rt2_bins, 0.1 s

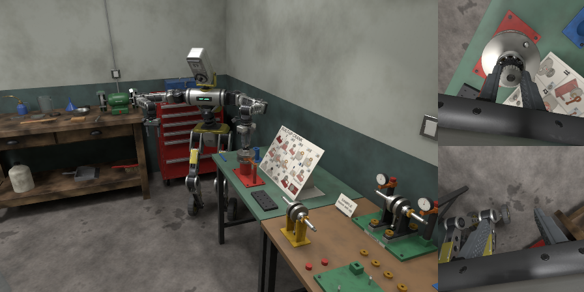R 329 -320 133, 0 0 -100, 0 -100 0, 70. L 546 372 200, -1 0 -100, -80 60 0, 31. Base. Camera 2115 587 850, -90 -22 -39, -23 97 -2

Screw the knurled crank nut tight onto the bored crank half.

0 128 128 128 128 128 128 93 128 128 128 128 128 88 222 128 128 128
